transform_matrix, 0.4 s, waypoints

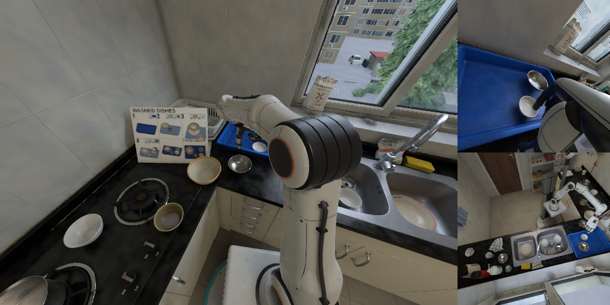R 656 142 927, 1 -1 -100, 62 -79 1, 55, tips 22 12 177, 22 116 178, 9 62 103, -14 57 92, -30 56 83. Base. Camera 22 168 1480, 70 9 -71, 13 -99 0
matrix: 0.788 0.616 0.007 0.656 0.616 -0.788 -0.008 0.142 0.001 0.010 -1.000 0.927; gripper: 0.055; thumb: 0.022 0.012 0.177; index: 0.022 0.116 0.178; middle: 0.009 0.062 0.103; ring: -0.014 0.057 0.092; little: -0.030 0.056 0.083
base: 0.000 0.000 0.000

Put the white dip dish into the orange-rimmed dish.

matrix: 0.921 0.390 -0.008 0.714 0.390 -0.921 0.001 0.072 -0.006 -0.004 -1.000 0.913; gripper: 0.065; thumb: 0.022 0.007 0.177; index: 0.022 0.125 0.178; middle: 0.009 0.062 0.106; ring: -0.014 0.057 0.094; little: -0.030 0.056 0.085
